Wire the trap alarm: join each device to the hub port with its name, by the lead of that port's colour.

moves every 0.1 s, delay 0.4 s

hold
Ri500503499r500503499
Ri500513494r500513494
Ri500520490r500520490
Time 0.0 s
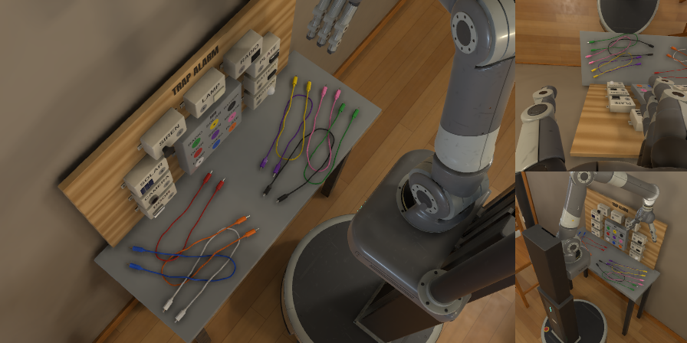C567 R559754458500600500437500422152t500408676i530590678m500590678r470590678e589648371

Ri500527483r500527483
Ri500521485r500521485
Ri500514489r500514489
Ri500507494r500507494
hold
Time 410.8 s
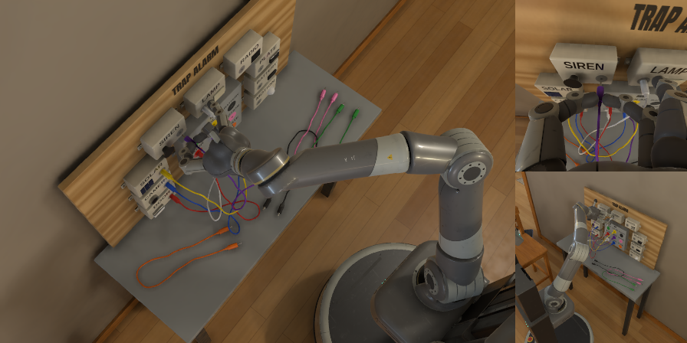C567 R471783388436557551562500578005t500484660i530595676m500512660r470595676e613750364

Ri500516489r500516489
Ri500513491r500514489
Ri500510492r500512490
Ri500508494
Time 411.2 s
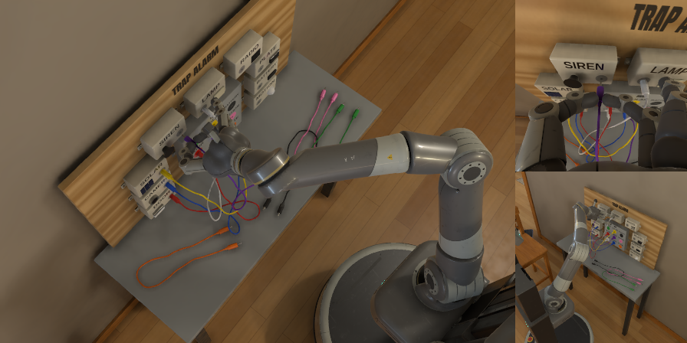C567 R471783388436557551562500578005t500484660i530607670m500512660r470607670e613750364

hold
hold
R500499501501500501500
R500499502501500502500
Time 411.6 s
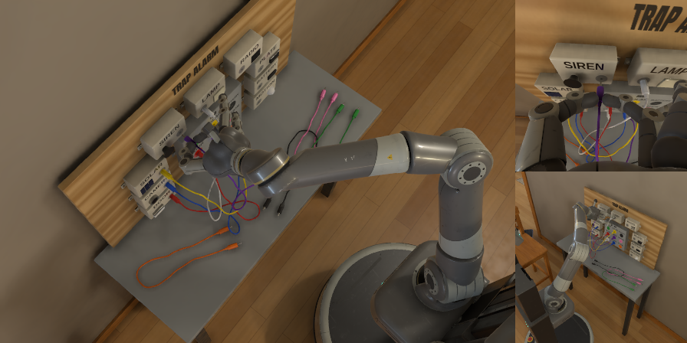C567 R471783388436557551562500578005t500484660i530622659m500512660r470624657e613750364

R500500502
R499500502
R498500502
R498500502
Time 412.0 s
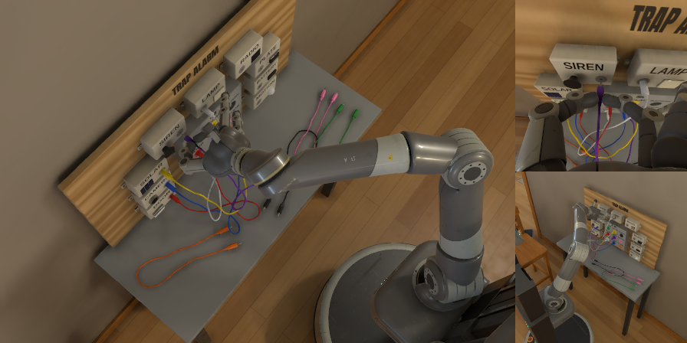C567 R471783388435556552562500578005t500484660i530626656m500512660r470626655e614750364

R498500502
R497499502
hold
hold
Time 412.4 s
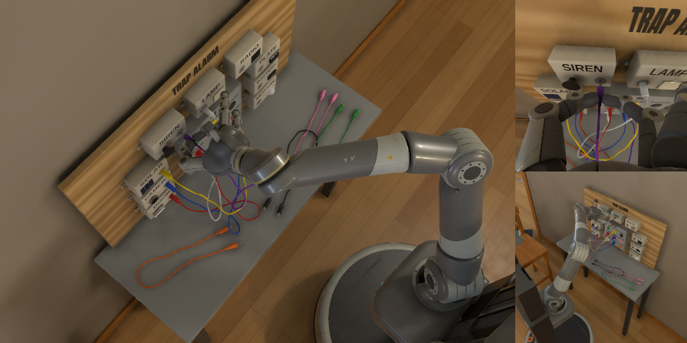C567 R471783389435556552562501578005t500484660i530626656m500512660r470626655e614750365

hold
hold
hold
R499500501
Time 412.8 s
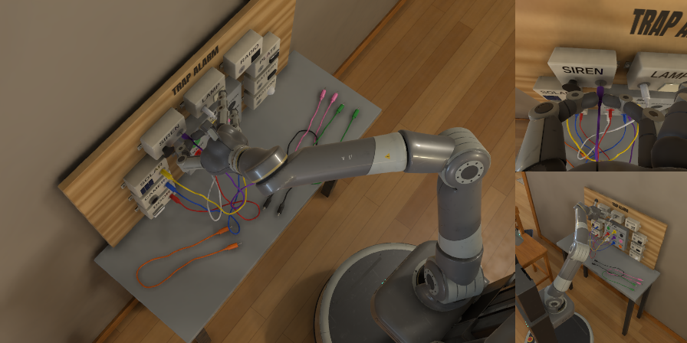C567 R470783389435556552562501578005t500484660i530626656m500512660r470626655e613751365

R498500502
R497500503
R496501504
R496501505
R497500504
R497500503
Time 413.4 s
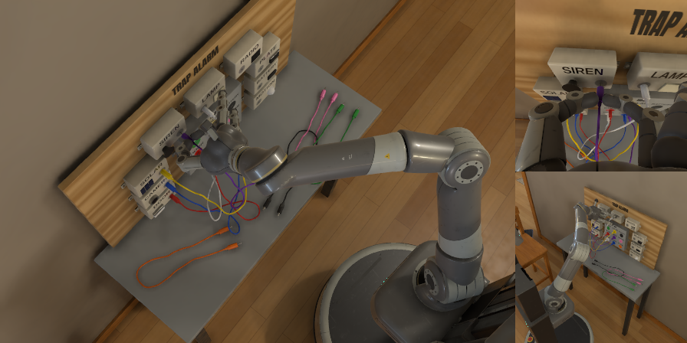C567 R469783390435556552562501578005t500484660i530626656m500512660r470626655e612751365

hold
R498500503
R499500503
R500500502
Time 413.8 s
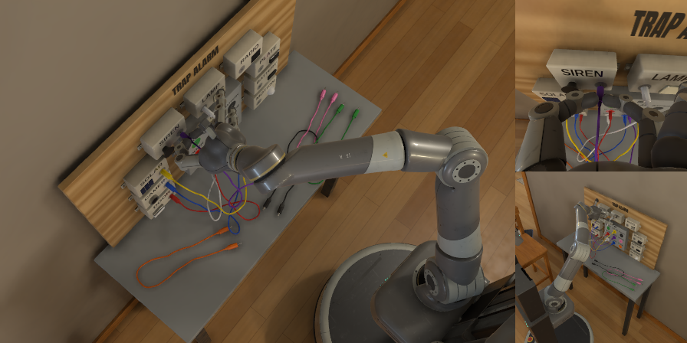C567 R468783390435556551562501578005t500484660i530626656m500512660r470626655e611752366

hold
R499500502
hold
hold
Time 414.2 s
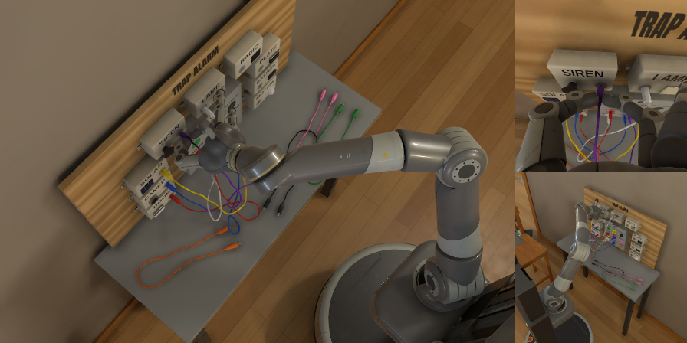C567 R468783390435556551562501578005t500484660i530626656m500512660r470626655e611752366

R500500501t500511493m500484491
R501500501t500501500m500499500
R501500500t500498500m500501500
R501500500t500497500m500503500
R501500499t500495500m500504500
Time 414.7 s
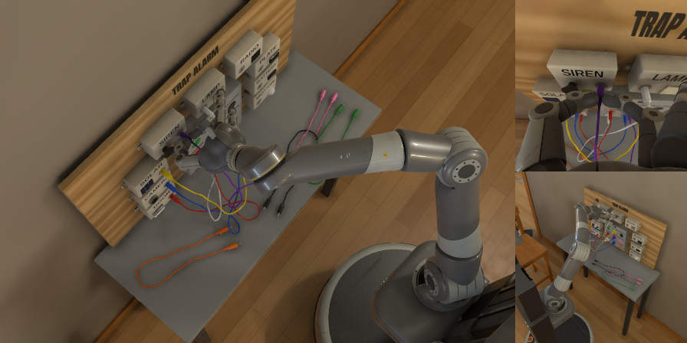C567 R468783390435556551562501578005t500484660i530626656m500512660r470626655e611752366

R502500498t500493499m500508500
R504501496502500502500i500499501m500507500r500499501
R506503495504500504500t500497499
R507506495507500508500t500499499
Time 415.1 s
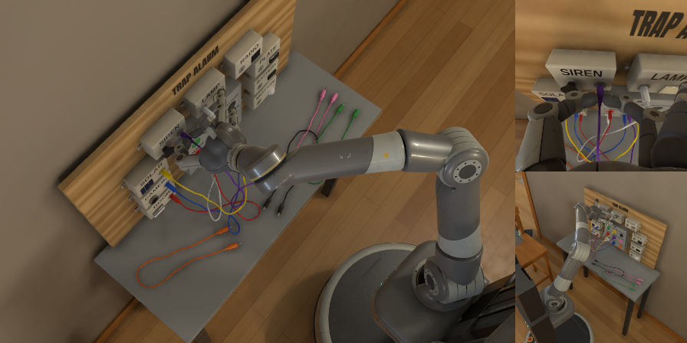C567 R469783390435556552562501578009t500482660i530626656m500513660r470626655e612751366

R505509495509500512500t500500499
R503507496507500508500
R501503498502500503500
hold
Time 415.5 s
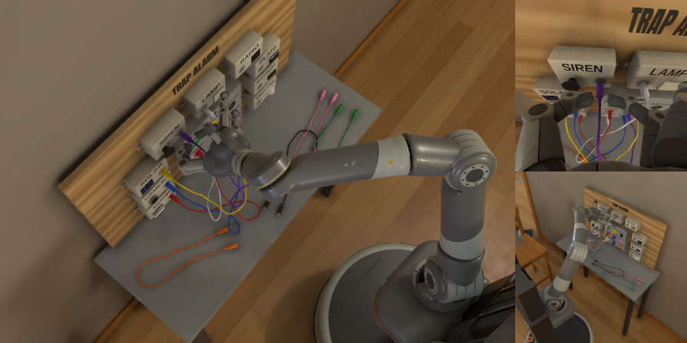C567 R471784389432550554562500578021t500476659i530625656m500521660r470625656e615749363

hold
hold
R499500501501500499500t500505500m500495500
hold
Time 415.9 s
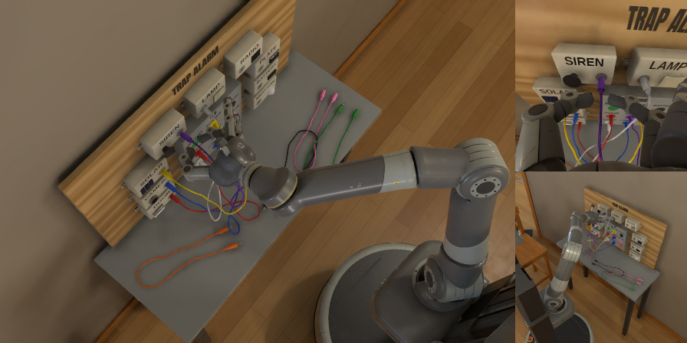C567 R472786388428539557563501578021t500476658i530625656m500521660r470625656e619745356

R499501500t500505500m500495500
Rt500504500m500495500
R500500500t500503500m500495500
Rt500503500m500495500
